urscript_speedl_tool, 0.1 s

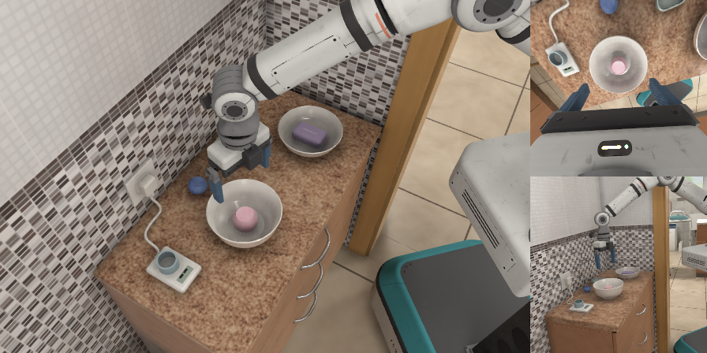R -48 721 532, 0 100 0, 71 0 70, 110. Camera 902, 0 80 60, 100 0 0

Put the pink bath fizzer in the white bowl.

halt
